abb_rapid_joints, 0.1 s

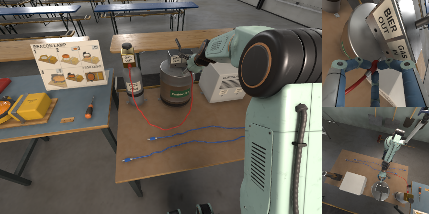R joints 9 25 84 21 20 35, 697 -83 322, 68 0 -73, 37 -86 35, 17, tips 0 -19 132, 12 6 133, -15 8 132. Torso joints 248. Base. Head -10 48. Camera 52 196 755, 66 -12 -74, -17 -98 0
MoveAbsJ [8.8,25.3,84.4,20.6,19.5,34.8], vmax, fine, tool0;
g_MoveTo 16.6;
Set_thumb [0.0,-18.6,132.0];
Set_index [12.2,6.3,132.6];
Set_middle [-14.7,7.7,131.7];
Set_torso [248.3];
Set_base [0.0,0.0,0.0];
Set_head [-10.0,47.9];

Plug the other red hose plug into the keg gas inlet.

MoveAbsJ [8.8,25.4,84.4,20.4,19.6,34.9], vmax, fine, tool0;
g_MoveTo 1.3;
Set_thumb [0.0,-11.2,127.1];
Set_index [10.8,5.6,132.2];
Set_middle [-8.8,1.5,126.7];
